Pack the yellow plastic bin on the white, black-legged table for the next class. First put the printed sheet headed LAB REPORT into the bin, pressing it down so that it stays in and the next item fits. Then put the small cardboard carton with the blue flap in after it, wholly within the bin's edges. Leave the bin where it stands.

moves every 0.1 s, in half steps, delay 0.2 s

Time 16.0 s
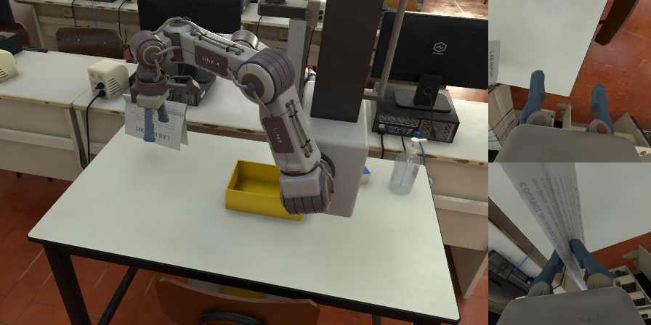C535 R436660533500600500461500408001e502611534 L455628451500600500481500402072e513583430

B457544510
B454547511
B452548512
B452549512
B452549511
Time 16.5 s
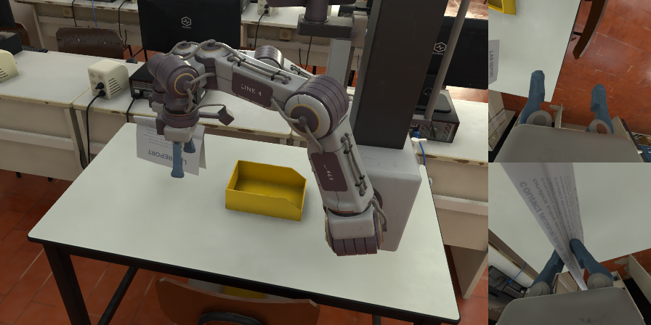C535 R453660499500600500465500406001e519611503 L476628419500600500485500401072e534583400

B453548511
B454546511
B456544511
B459541510
B463537509
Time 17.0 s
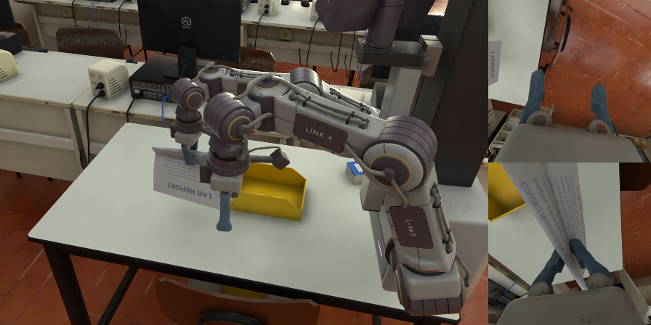C535 R473660464500600500469500405001e538611472 L499628385500600500489500401072e558583369

B468533507
B473528506
B478522505
B484516504
B490510503
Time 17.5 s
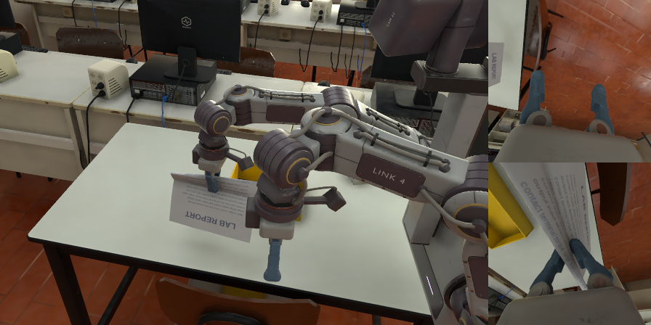C535 R487660442500600500471500404001e552611451 L515628363500600500492500400072e575583349

B496504501
hold
hold
hold
hold
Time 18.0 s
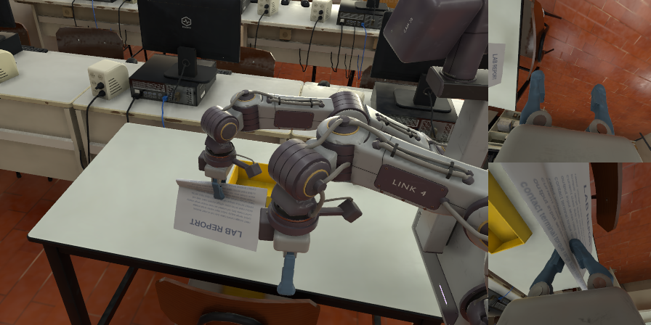C535 R488660439500600500472500404001e554611448 L517628361500600500493500400072e577583346

hold
hold
hold
hold
hold
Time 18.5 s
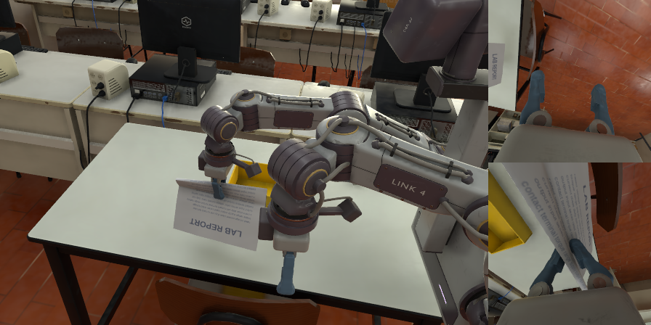C535 R489660439500600500472500404001e554611448 L517628361500600500493500400072e577583346

hold
hold
hold
hold
hold
